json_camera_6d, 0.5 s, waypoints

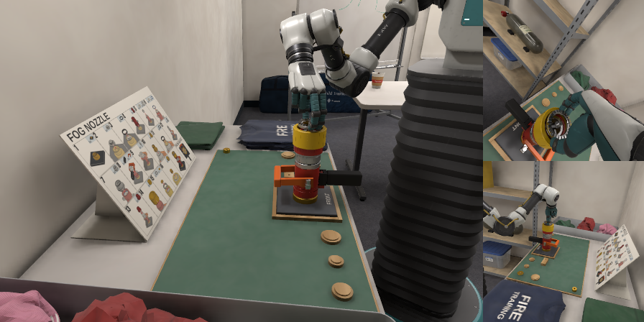R 167 -97 792, 1 91 41, 14 40 -90, 53, tips 16 12 124, 24 80 125, 6 80 125, -10 42 56, -22 42 51. Base. Camera 490, -2 -91 -42
{"arm": {"position": [0.167, -0.097, 0.792], "rotation": [0.990, -0.067, 0.128, 0.144, 0.404, -0.903], "gripper": 0.053, "thumb": [0.016, 0.012, 0.124], "index": [0.024, 0.080, 0.125], "middle": [0.006, 0.080, 0.125], "ring": [-0.010, 0.042, 0.056], "little": [-0.022, 0.042, 0.051]}, "base": [0.000, 0.000, 0.000]}

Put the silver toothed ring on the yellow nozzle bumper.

{"arm": {"position": [0.166, -0.099, 0.791], "rotation": [0.990, -0.067, 0.128, 0.144, 0.404, -0.903], "gripper": 0.039, "thumb": [0.016, 0.017, 0.124], "index": [0.023, 0.077, 0.125], "middle": [0.006, 0.077, 0.125], "ring": [-0.011, 0.042, 0.056], "little": [-0.021, 0.042, 0.051]}, "base": [0.000, 0.000, 0.000]}
